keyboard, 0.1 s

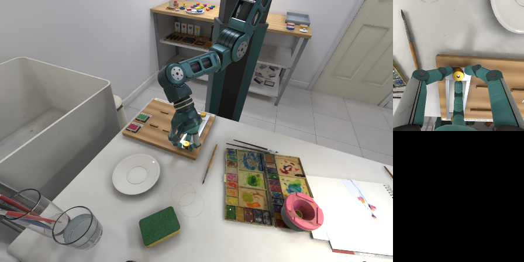R -12 498 416, -1 100 0, -68 -1 73, 29, tips 0 -23 152, 19 11 152, -20 11 152. Base. Camera 539, 4 72 69, 100 -5 0

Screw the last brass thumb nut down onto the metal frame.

> w1 q12 z4
